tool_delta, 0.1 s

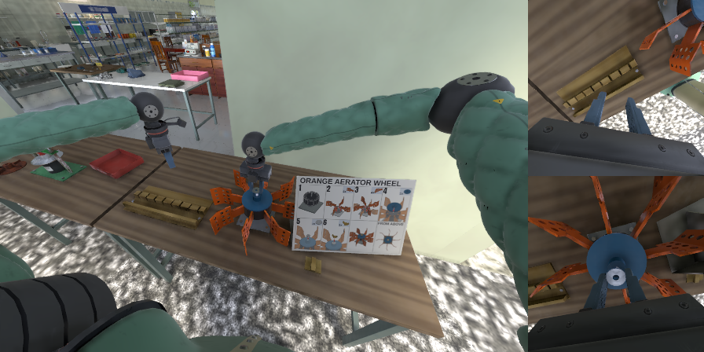R -30 519 503, 0 100 0, 96 0 -28, 31. L -360 414 547, 0 100 -1, 48 -1 -88, 36. Base. Camera 697, 0 67 75, 100 0 0

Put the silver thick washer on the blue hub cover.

R500501504500500500469 L500500500 B500500500
